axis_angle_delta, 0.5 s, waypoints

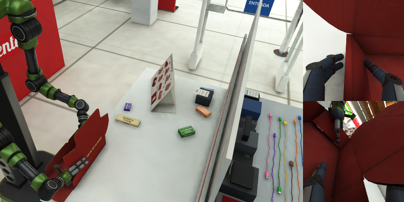R 559 -86 77, 27 96 -1, 51 -14 85, 126, tips 0 -75 146, 12 75 147, -12 74 147. L 527 125 38, 74 -10 -67, -9 -99 6, 48, tips 0 34 145, 12 -31 146, -12 -32 147. Base. Camera 1169 -737 1261, -26 72 -65, 92 38 6

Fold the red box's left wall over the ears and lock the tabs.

right position: -0.1 0.0 -0.9; rotation: -0.87 -0.44 -0.21 1.2; thumb: 0.0 -2.4 -1.5; index: 0.0 -0.1 0.0; middle: 0.0 -0.1 0.0
left position: 0.3 -0.2 -0.6; rotation: 0.45 -0.39 0.80 1.5; gripper: 4.3; thumb: 0.0 0.1 0.0; index: 0.0 0.4 0.0; middle: 0.0 0.5 0.0
base: 0.0 0.0 0.0
